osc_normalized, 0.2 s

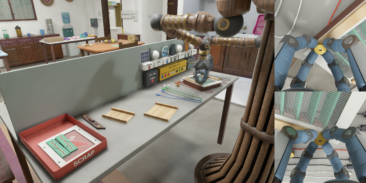R 645 -186 880, 0 0 -100, 93 -37 -1, 22, tips 0 -22 178, 21 0 178, -1 20 178, -21 -1 178. L 485 -3 879, 0 0 -100, 99 10 0, 23, tips 0 21 179, 21 0 178, 0 -22 178, -22 0 178. Base. Camera -589 1009 1397, 85 -36 -39, -40 -91 -3

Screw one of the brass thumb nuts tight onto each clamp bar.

[0.001, 0.000, 0.002, 0.000, 0.001, -0.574, 0.92, 0.000, 0.000, 0.000, 0.000, 0.000, 0.000, 0.010, 0.006, 0.002, -0.002, 0.006, 0.003, 0.001, -0.004, 0.000, 0.000, 0.000, -0.581, 0.91, 0.000, 0.000, 0.000, 0.000, 0.000, 0.000, 0.000, 0.000, 0.000, 0.000, 0.000, 0.000, 0.000, 0.000, 0.000]
